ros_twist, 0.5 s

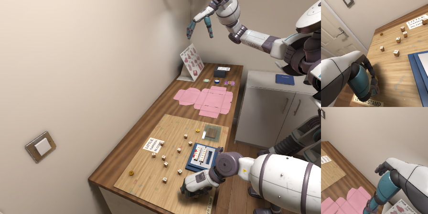R 620 -311 1375, 0 0 -100, 100 0 0, 119, tips 21 -14 152, 30 130 154, 6 130 155. L 625 493 890, 0 0 -100, -97 -24 0, 3, tips 24 -40 133, 27 -73 135, 9 -54 92. Base. Camera 642 915 1644, 19 -81 -56, -98 -18 -8

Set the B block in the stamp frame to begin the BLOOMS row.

right_twist: {linear: {x: 0.000, y: 0.000, z: 0.000}, angular: {x: 0.00, y: 0.00, z: 0.00}}
right_gripper: {position: 0.119}
right_thumb: {thumb_x: 0.000, thumb_y: 0.000, thumb_z: 0.000}
right_index: {index_x: 0.000, index_y: 0.000, index_z: 0.000}
right_middle: {middle_x: 0.000, middle_y: 0.000, middle_z: 0.000}
left_twist: {linear: {x: -0.001, y: -0.005, z: 0.063}, angular: {x: 0.01, y: -0.02, z: -0.02}}
left_gripper: {position: 0.000}
left_thumb: {thumb_x: 0.000, thumb_y: -0.007, thumb_z: -0.002}
left_index: {index_x: 0.000, index_y: 0.007, index_z: -0.002}
left_middle: {middle_x: 0.000, middle_y: 0.000, middle_z: -0.010}
cmd_vel: {linear: {x: 0.000, y: 0.000}, angular: {z: 0.000}}
